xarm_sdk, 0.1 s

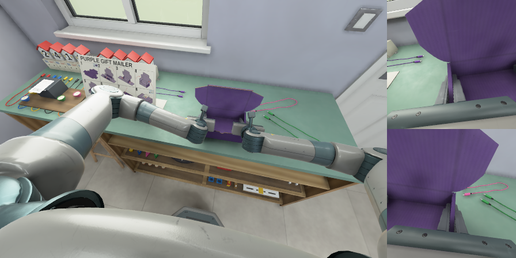R 654 -143 840, 83 1 -56, 1 -100 0, 9. L 650 66 840, 83 1 -56, 1 -100 0, 9. Base. Head 11 54. Camera 127 14 1451, 57 12 -82, 20 -98 0
right.set_servo_cartesian([654.2, -143.4, 840.0, 179.9, -56.0, 0.6])
right.set_gripper_position(62)
left.set_servo_cartesian([649.7, 66.4, 839.8, -179.5, -55.9, 0.0])
left.set_gripper_position(62)
base.move(0.0, 0.0, 0.0)
head.move(11.5, 54.4)

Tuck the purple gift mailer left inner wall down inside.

right.set_servo_cartesian([654.3, -142.3, 841.6, 180.2, -55.8, 0.8])
right.set_gripper_position(45)
left.set_servo_cartesian([651.0, 66.1, 842.0, -179.9, -55.9, 0.3])
left.set_gripper_position(46)
base.move(-0.2, -0.1, 0.0)
